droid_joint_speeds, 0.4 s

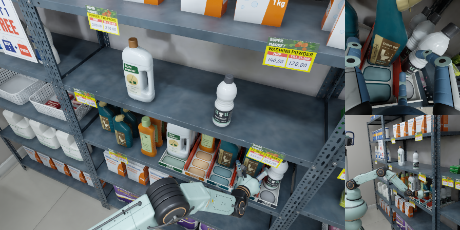R joints 40 60 74 -41 -40 120, 688 -464 116, 93 -25 -26, -26 -96 0, 103, tips 0 -97 139, 35 21 147, -35 21 147. Torso joints 313. Base. Camera -39 -378 1071, 66 30 -69, 41 -91 0

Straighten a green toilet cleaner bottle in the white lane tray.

[-0.07, 0.15, -0.34, -0.08, 0.18, 0.15, 0.27, 0.000, 0.000, 0.000, 0.000, 0.000, 0.000, 0.000, 0.000, 0.000, 0.000, 0.000, 0.000, 0.000]
